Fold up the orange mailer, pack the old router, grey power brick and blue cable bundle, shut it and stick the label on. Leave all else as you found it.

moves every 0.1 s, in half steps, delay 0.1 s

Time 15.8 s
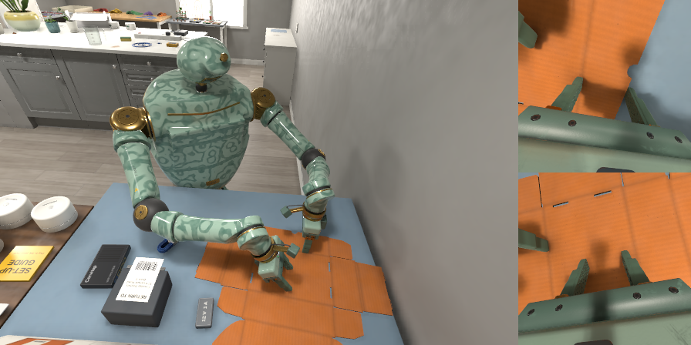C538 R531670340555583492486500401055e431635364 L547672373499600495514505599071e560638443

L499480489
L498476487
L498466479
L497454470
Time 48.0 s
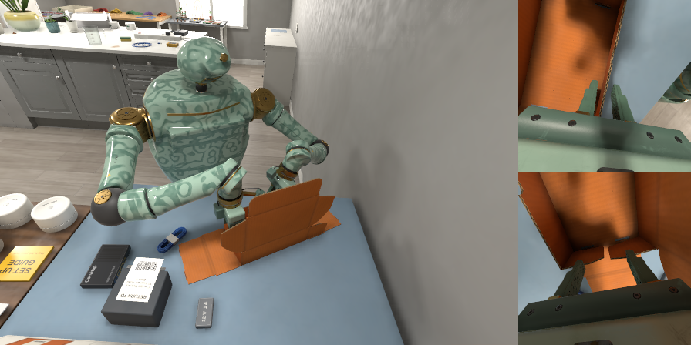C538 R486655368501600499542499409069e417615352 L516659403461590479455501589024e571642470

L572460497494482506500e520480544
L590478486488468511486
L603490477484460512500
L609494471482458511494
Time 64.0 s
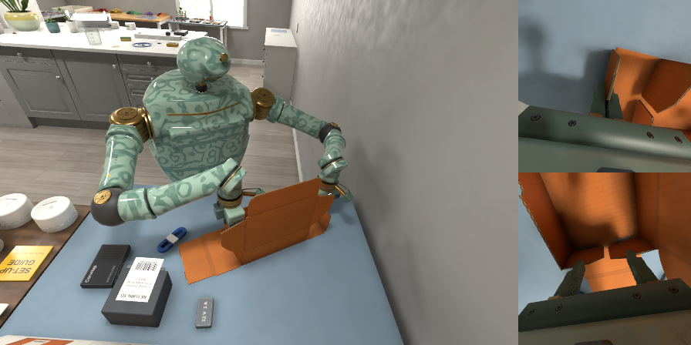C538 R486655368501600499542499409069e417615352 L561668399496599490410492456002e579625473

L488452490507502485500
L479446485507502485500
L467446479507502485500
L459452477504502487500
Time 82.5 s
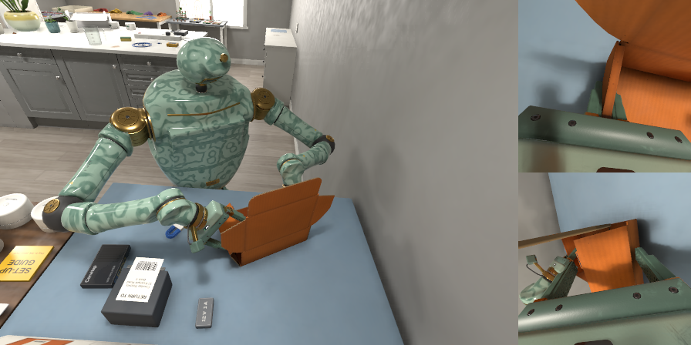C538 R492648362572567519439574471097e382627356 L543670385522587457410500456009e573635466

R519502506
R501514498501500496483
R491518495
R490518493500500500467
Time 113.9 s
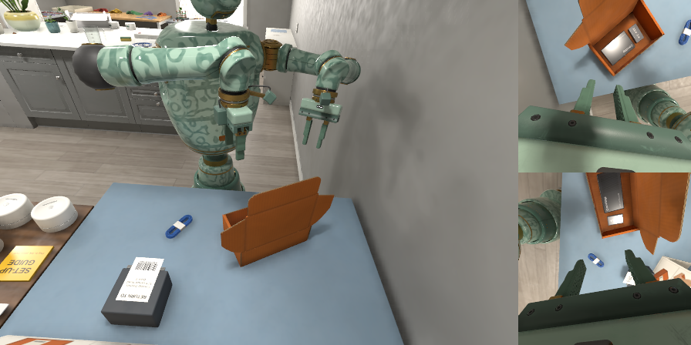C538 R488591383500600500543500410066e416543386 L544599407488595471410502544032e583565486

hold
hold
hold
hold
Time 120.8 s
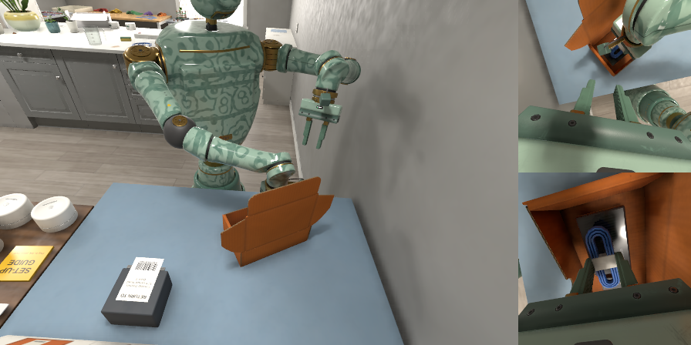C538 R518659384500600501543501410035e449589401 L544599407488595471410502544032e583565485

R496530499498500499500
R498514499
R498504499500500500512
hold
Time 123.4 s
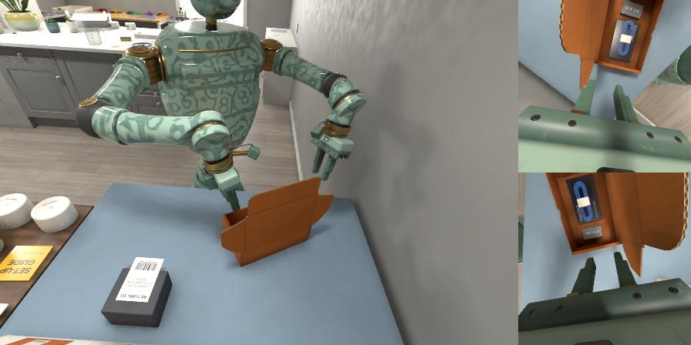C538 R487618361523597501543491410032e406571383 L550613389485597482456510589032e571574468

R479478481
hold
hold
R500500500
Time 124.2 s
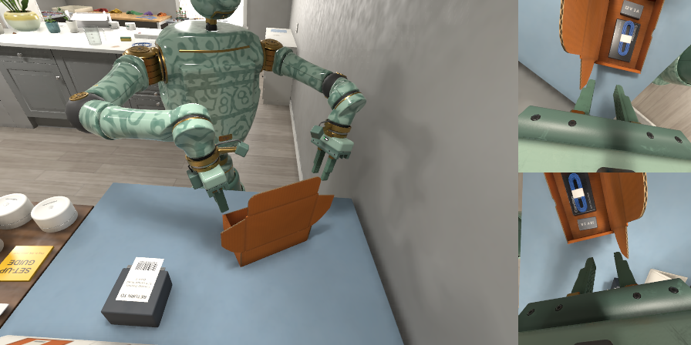C538 R482613356523597501543491410032e403569383 L550613389485597482456510589032e571574468

Le476550489
Le474546488
Le469546486
L500498500501500498500e463544484
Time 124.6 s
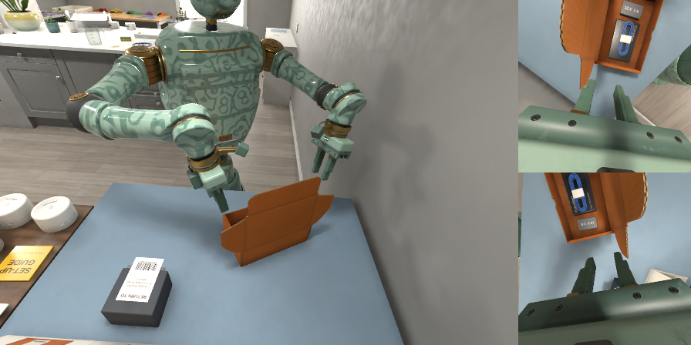C538 R482613356523597501543491410032e403569383 L550613389485597482456509590032e567583466

Le461540484
Le467532486
hold
hold
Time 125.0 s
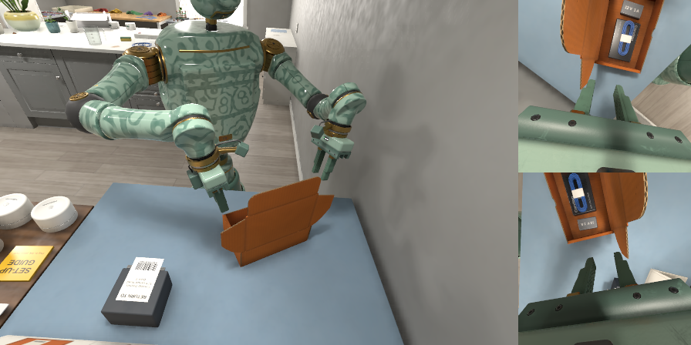C538 R482613356523597501543491410032e403569383 L550613389485597483457509590032e559591463

hold
hold
Re506524502
Re509546505
Re515556507
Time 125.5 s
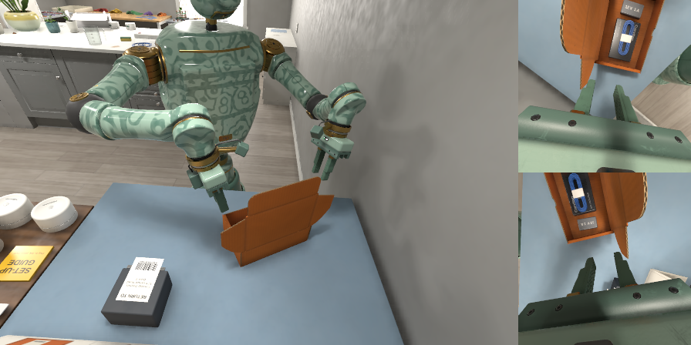C538 R482613356523597501543491410032e404570383 L550613389486597483457509590032e559592463

Re520556510
Re524554511
Re527554515
Re531552516
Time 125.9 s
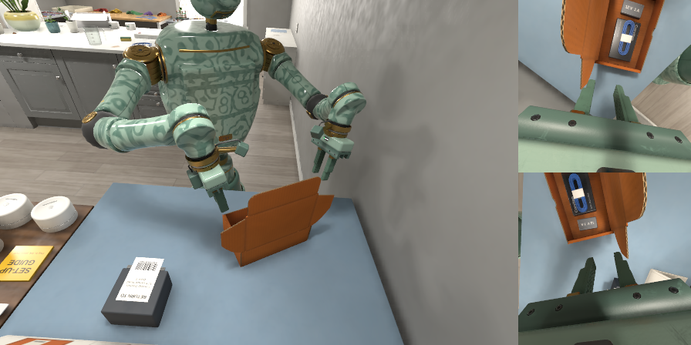C538 R482613356523597501543491410032e407582385 L550613389486597483457509590032e559592463

Re534550519
Re536546519 L499500502
hold
hold
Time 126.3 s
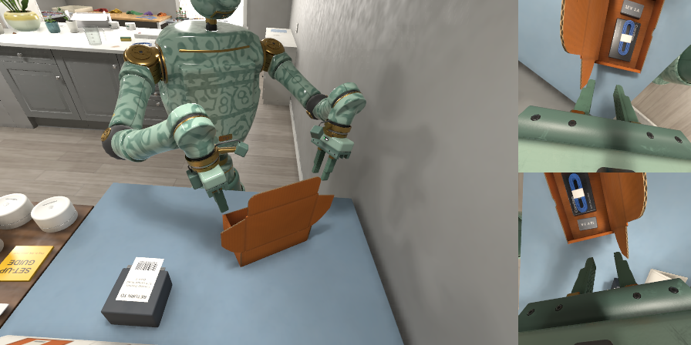C538 R482613356523597501543491410032e414592389 L550613389486597483457509590032e559592463

hold
R502500501 L501498498
R512502489500498500500 L510500488
R522502475502498501500e530484497 L518504474502498501500
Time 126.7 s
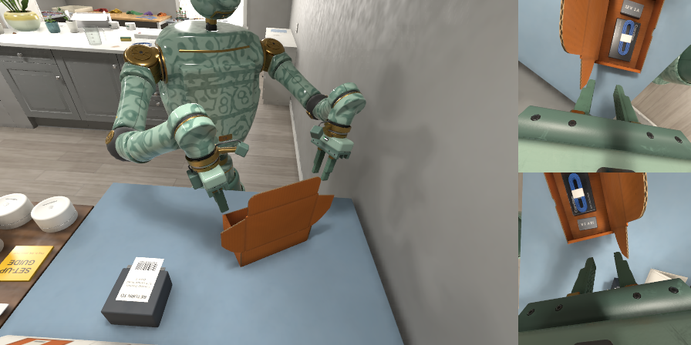C538 R482613356523597501543491410032e415593389 L550613389486597483457509590032e559592463

R530506457e547476498 L526508458
R531512447 L525512447
R526532464 L512532460
R519552487 L500552479498500499500
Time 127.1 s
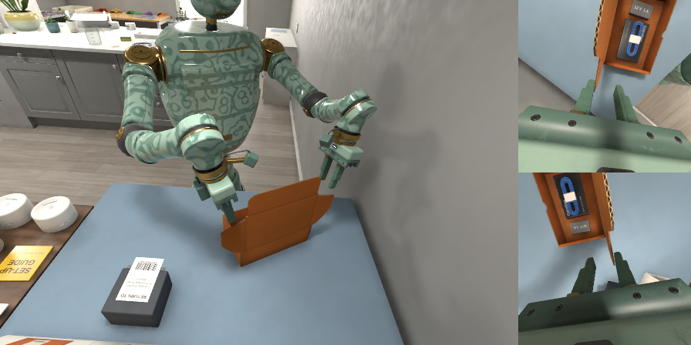C538 R488615348522597503544492410032e424589389 L554615381485598484456508589032e553586457

R513554500 L493554489
R510542503498500499497 L494542494498500499497
R506524502 L495522496
R501508503498500499497 L498508499500500500497
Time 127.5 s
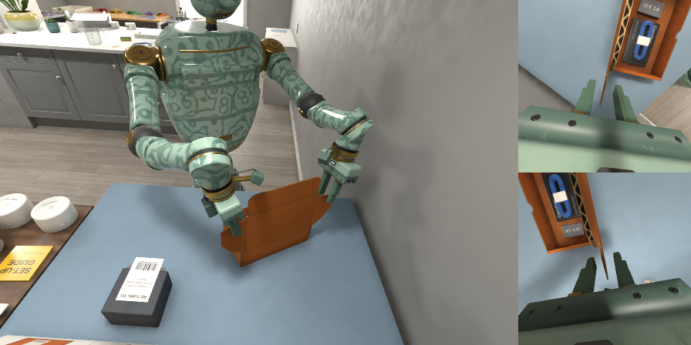C538 R491624346522597502544492410029e428593392 L554625377485597484456508589029e550588456

hold
R499498502500500500497 L499498502500500500497
hold
R500498500500500500497 L499500502500500500497
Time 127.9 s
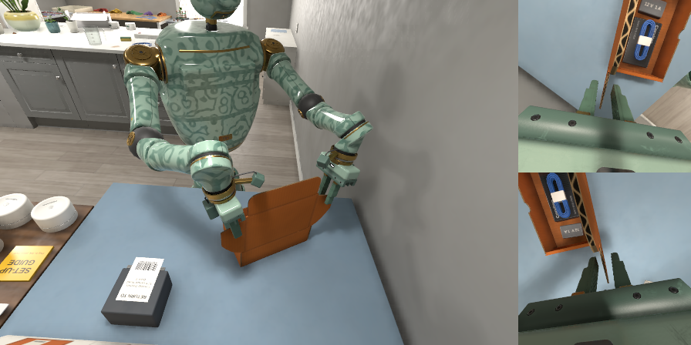C538 R492626347523597502544491411023e428594392 L554626377485597484456508589023e550589456

hold
R499498502500500500497 L499498502500500500497
R499500502
R499500502500500500497 L500498500500500500497
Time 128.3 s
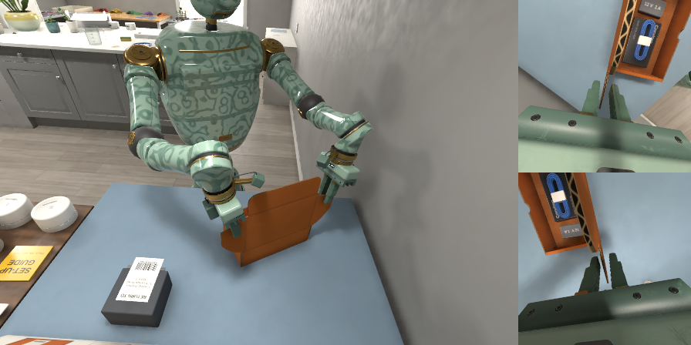C538 R492626346523597502544491411017e428594392 L554626377485598484456508589017e550589456

hold
R500498500500500500497 L498498499500500500497
hold
R499498502500500500497 L499500502498500499497
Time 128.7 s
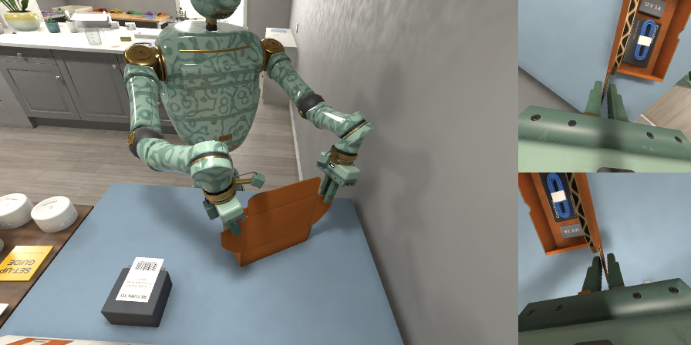C538 R492626346522597502544492410011e428594392 L554626377485598484456508589011e550588455

hold
R497500501500500500497 L499500502500500500497
hold
L499498502
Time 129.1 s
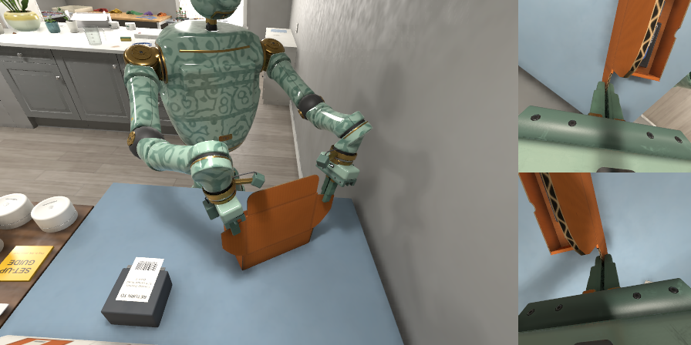C538 R492626347522597502544492411002e428594392 L554626377485597483456509589002e550589456

R496498505 L498498506
R495498511 L495498511
R493500515 L493498515
R493498515500502500500 L493498515500498500500
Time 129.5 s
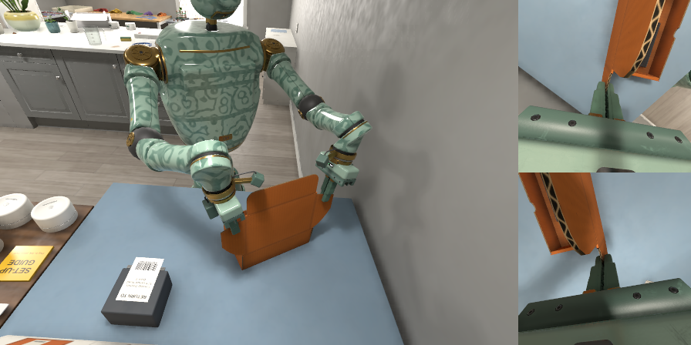C538 R491626347522597502544492410002e427594392 L553626378485597483456508589002e550590457

R494500513499512497500 L494498513498488499500
R494500513499526497500 L492500512496474501500
R495500515497540495500 L491500514495460503500
R495502517498550493500 L489500515493450502500
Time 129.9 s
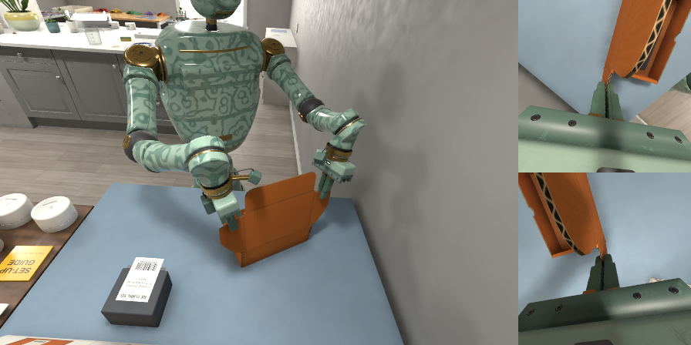C538 R490626350524597499535490407002e423597393 L552626380487597481448510585002e552595460

R496502520499554491500e474530511 L487500515492446504500
R495502522499554491500e479528512 L485502514492446504500
R498502520499552491500 L486502512492446504500e495534522
R500502521499552491500 L486502512492446504500e490532518
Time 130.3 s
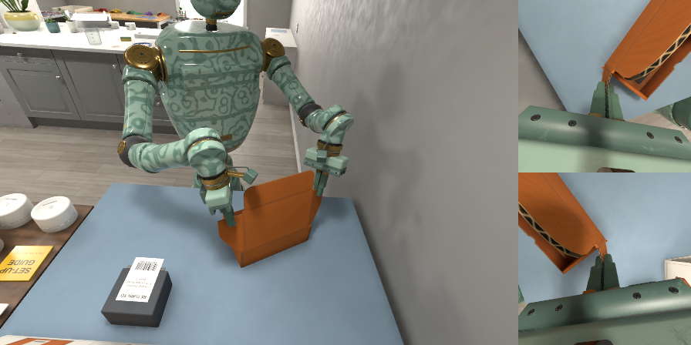C538 R489626354527596488498488401002e417603395 L550627383493596472420512559002e554602466

R502504520499554491500 L484502512492446506500
R504504520499554489500 L482502509492446506500
R504504520501554490500 L483502507492446506500
R505504518501552490500 L481502507491448508500
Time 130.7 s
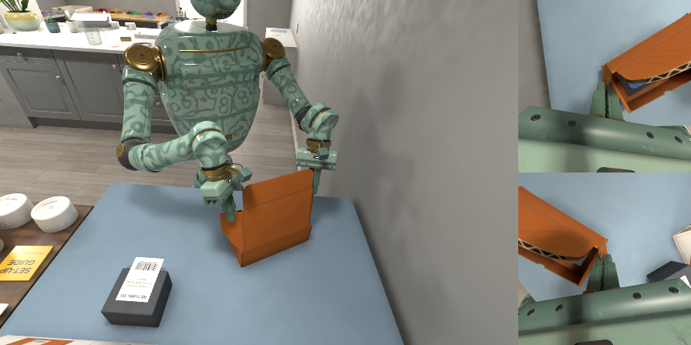C538 R489627357527593476460488409002e414607397 L547627386502593465404511524002e552609469

R507504519500552487500 L481504507489448507500
R507504519498552487500 L482504505487448507500
R507506519496552484500 L482504505486448506500
R507506519495550484500e511528524 L479506506483450507500
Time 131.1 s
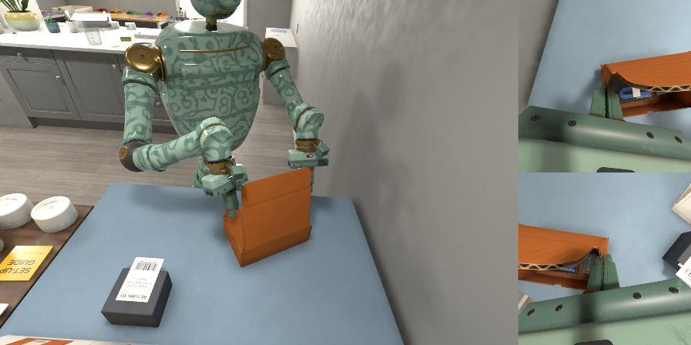C538 R490628361524591466428493431002e415610399 L543628387512591460401507485002e549613471

R506510523491546481500 L478508510479454506500
R502514526486538479500 L479512512474460502500
R496522528475524478500 L481520519468474494500
R491528531467510479500 L484526526462490486500
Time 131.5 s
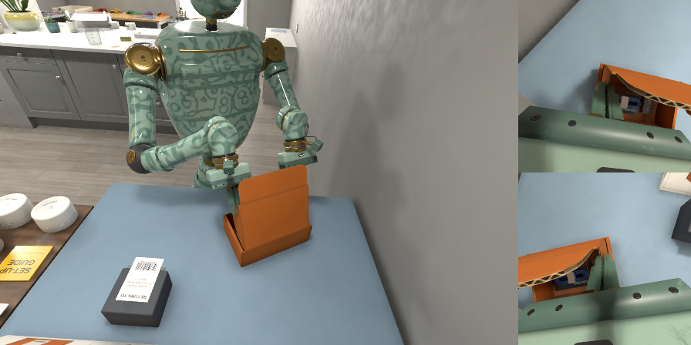C538 R491630365523585452409501459002e415617405 L539630389524585453412498453002e543620475

R486536531458500481500 L484534531458500479500
R484540531453494481500 L484538531458504474500
R485538527459494485507 L485536527463506476500
R490530520468494490500e452504512 L490528520472506481500
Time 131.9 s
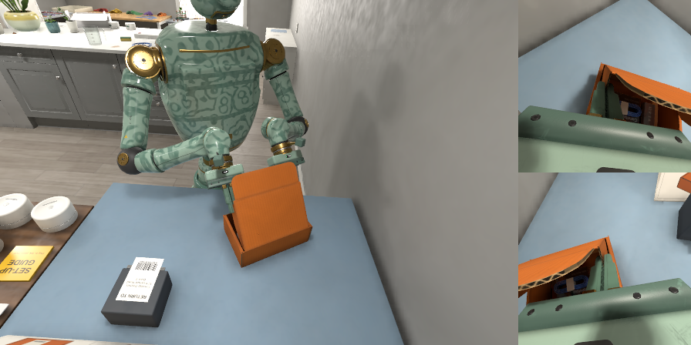C538 R488636371533563430408504461002e401623411 L536637395536563431413495450002e548627492

R496518511481496494500 L495514509485504489500
L497506503
hold
R501502503501498503500
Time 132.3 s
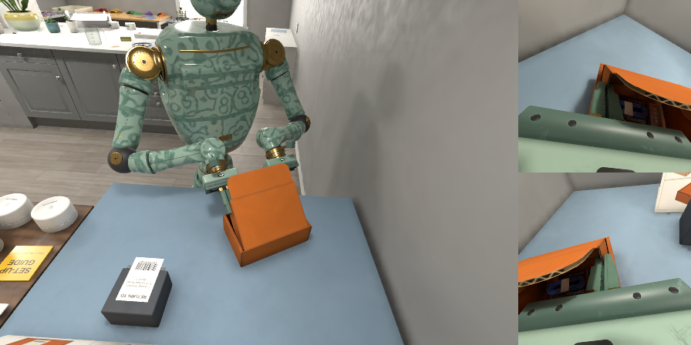C538 R487640373537549421409503459002e394624413 L535641397539550422411497454002e552629500

hold
hold
R501502503501498503516
hold
R501500498500500500500
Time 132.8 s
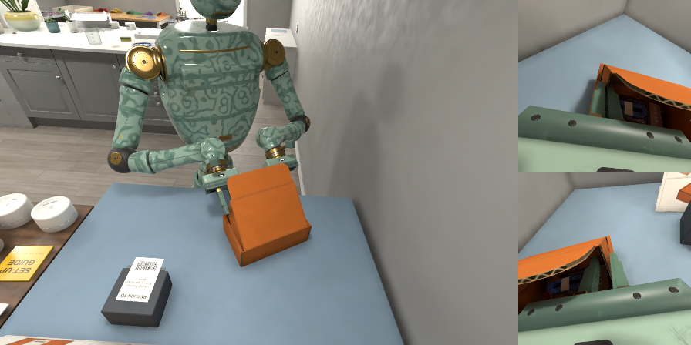C538 R487641374538550422409503458018e394624413 L535641397539550422411497454002e551629500

hold
hold
hold
R497496503
R491488514
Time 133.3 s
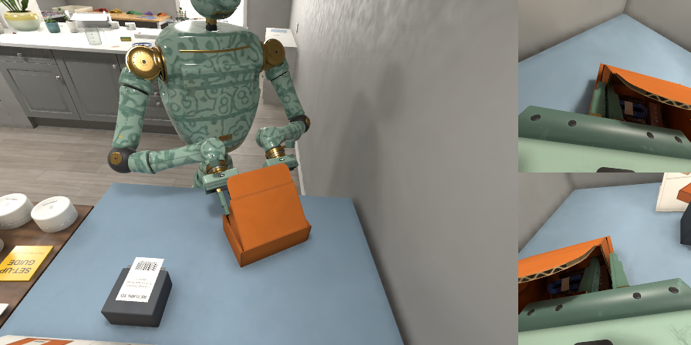C538 R487641374538550422409503458018e394624413 L535641397539550423411497454002e551629500

R485482527
R484480531
R481482528
R476486509
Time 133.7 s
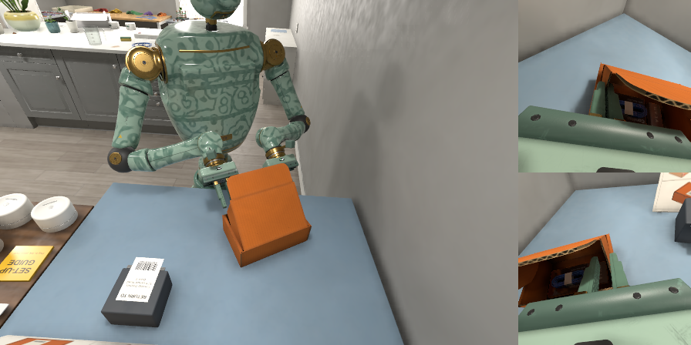C538 R484637379538550422409503458018e393625415 L535641397539550423411497454002e551629499

R466492494502500501500e467484492
R454494480512498495500e443466480
R448494473527496487503e424450476
R464494482544494478500e428444476
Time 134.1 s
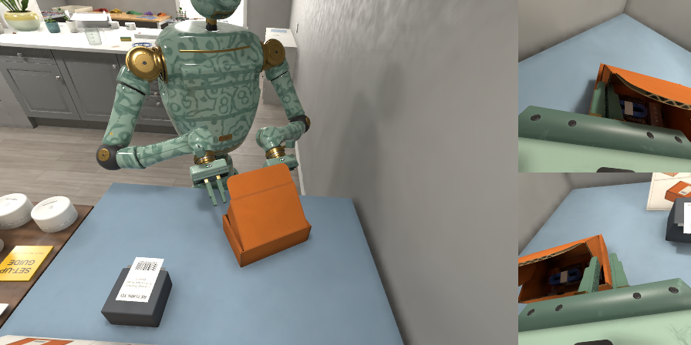C538 R476635377540553425410507457018e385622414 L535641397539550423411497454002e551629499

R485494493559492470500
R499494504566490468500
R504492508566490468504
R508490509566490468500
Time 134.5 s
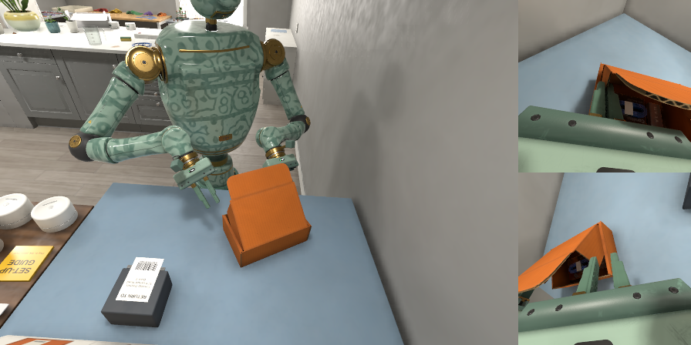C538 R473634376556569455418543463025e372611409 L535641397539550423411497454002e551628499

R510488509567488466500
R510486509567488466500
R510484509569490467504
R512482510569490467500
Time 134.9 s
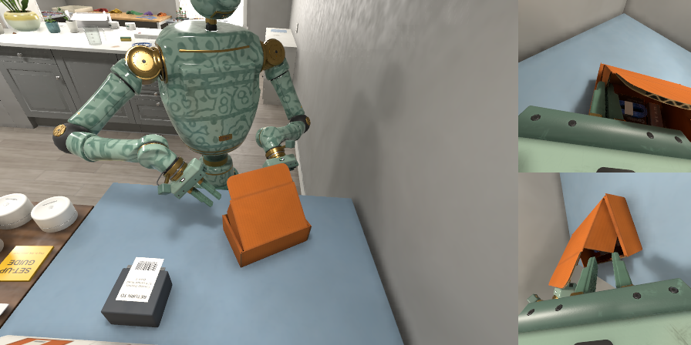C538 R475631378575566494434574486029e366602407 L535641397539550423411497454002e551628500

R512480508567490466500
R512480510567490466500
R510476509567490466504
R508474509567490466500
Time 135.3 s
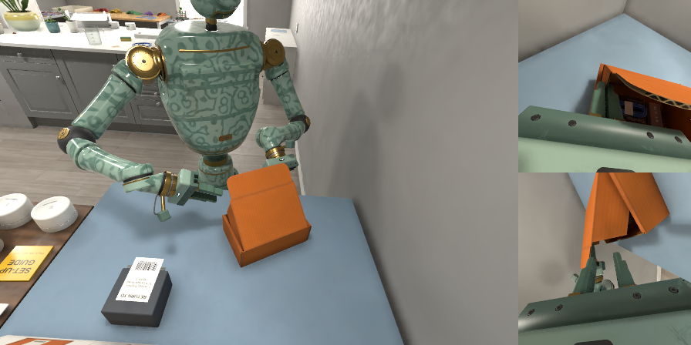C538 R477627379587541526453586521033e369604407 L535641397539550423411497454002e551628500

R509474505567490466500e551552512
R507478504557490472500e555556519
R505482504544492478500e548548521
R501488503525496487500e529528513
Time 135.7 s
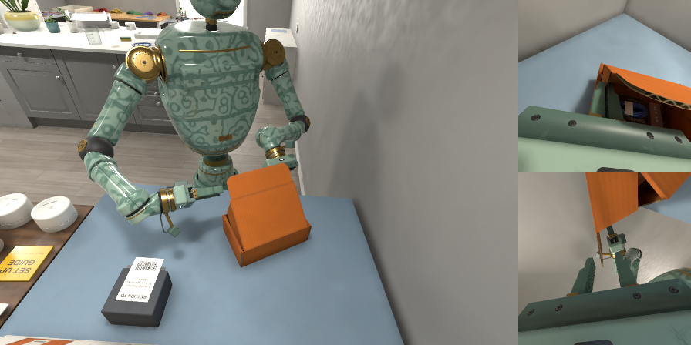C538 R478623380590506543468577555033e378614409 L535641397539550423411497454002e551629500

R502496501
hold
hold
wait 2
R509498505502500501500
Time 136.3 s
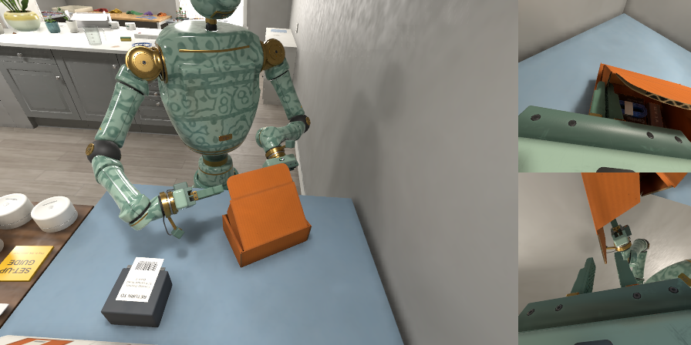C538 R478622380590500544471574560033e382618411 L535641397539550423411497454002e551628500

R522496509e515512505
R534494513503500503500e527518506
R538494514503500503500
R536494513503500503500
